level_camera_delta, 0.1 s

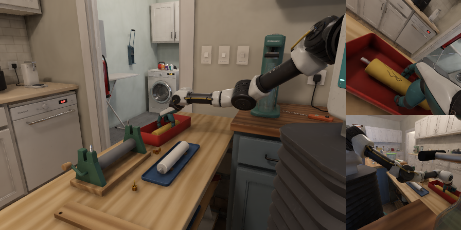R -36 415 1099, 0 100 0, -86 0 52, 56, tips 15 11 124, 23 82 125, 6 83 125, -10 40 65, -22 39 60. Base. Camera 1243, 0 29 96, 100 0 0

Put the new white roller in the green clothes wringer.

R500497500500500500499t500500500i500501500m500500500r500500501l501500500 B500500500
